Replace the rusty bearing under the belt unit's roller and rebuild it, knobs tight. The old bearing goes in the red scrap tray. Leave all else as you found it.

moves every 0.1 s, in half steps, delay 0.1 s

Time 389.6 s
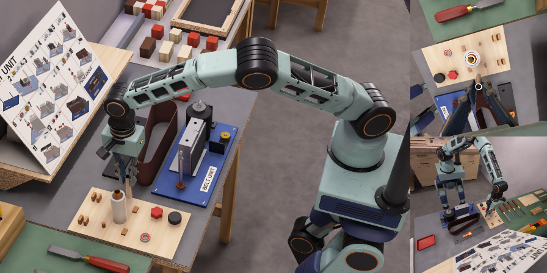C545 R455823537501600500405501530016e532712524

hold
hold
R500506500
R502514501
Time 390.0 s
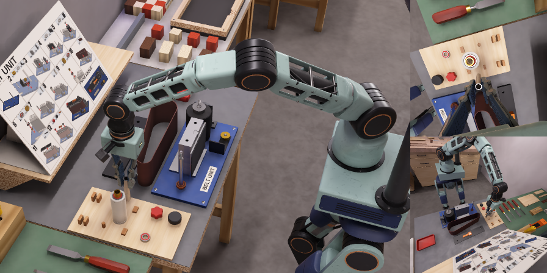C545 R454823537500600500405500530016e531712524

R500518500
R500516500500500500519
R500510500
hold
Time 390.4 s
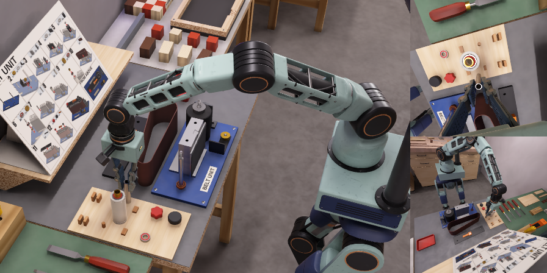C545 R455827537501600500405501530019e530714524

hold
hold
hold
R500478500
R503456499
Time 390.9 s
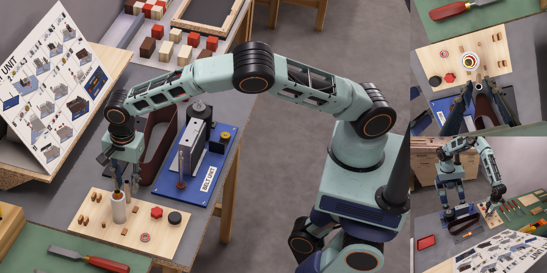C545 R455827537501600500405500530035e530714524

R515446500509500497500
R534454505519500493509
R565474508523500493500
R593496513526502491500
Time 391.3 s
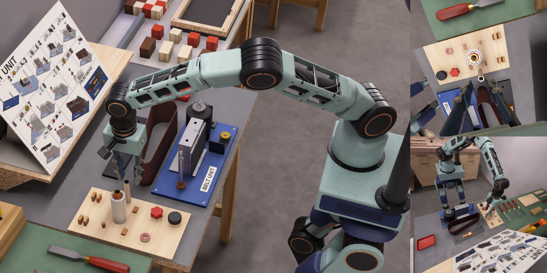C545 R458817538502600507405500530037e535709521

R603514514526500491500
R602526516524500491500e541482444
R589542522524500491500
R573556528526500490500
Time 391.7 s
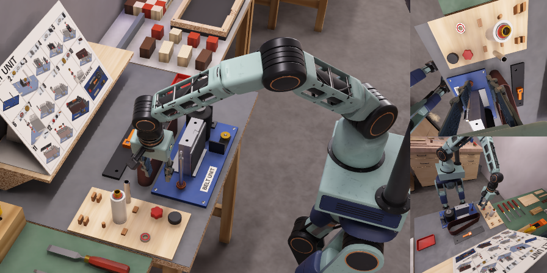C545 R479819541508597524405500530044e545702510

R545554525524500491500
R522542517516500495500
R510524509
R503508503503500499500
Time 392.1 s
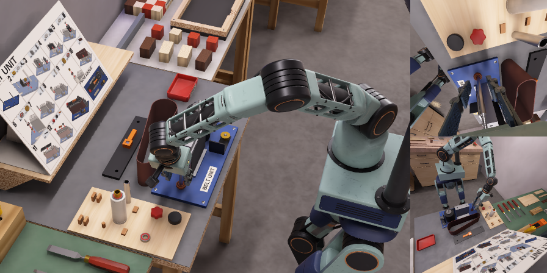C545 R489830546512591540405500530044e545708500

hold
hold
R502518507
R506534514
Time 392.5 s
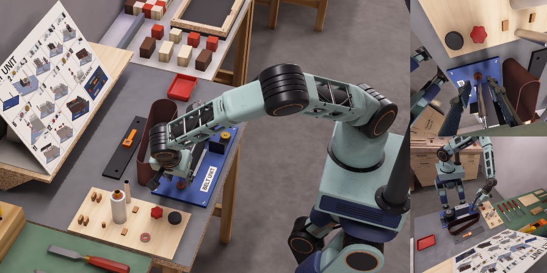C545 R490831546513590541405500530044e544709500

R505536516
R504528514
R504516508
R501506503500500500500
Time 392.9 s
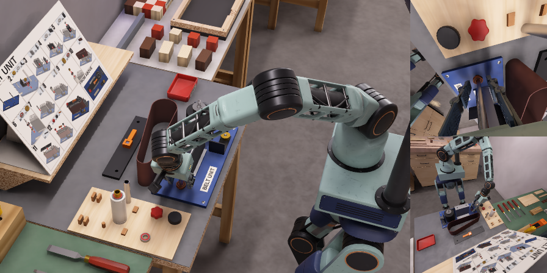C545 R491837550513590541405500530044e541713500

hold
R500500500500500500472
hold
hold
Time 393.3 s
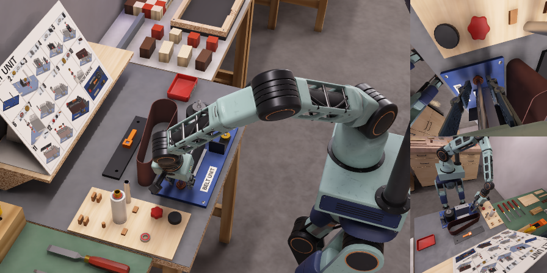C545 R491838550513590541405500530038e541713500

hold
hold
hold
hold
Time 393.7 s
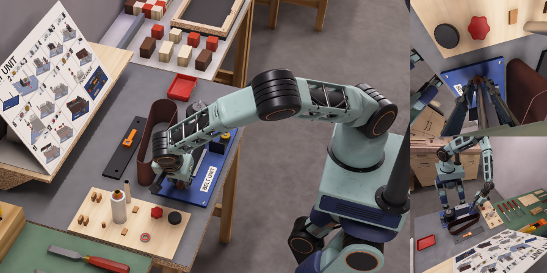C545 R491838550513590541405500530027e541713500

hold
R498480499
R498456499
R500428500
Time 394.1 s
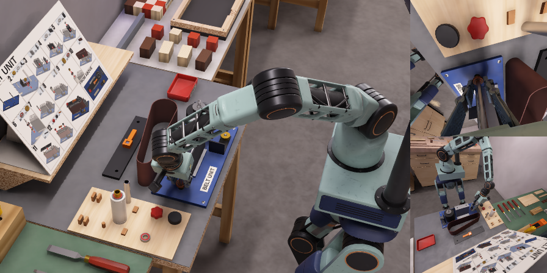C545 R491835550513590541405500530026e541712500

R499410502
R499400502
R499398502
R500404500
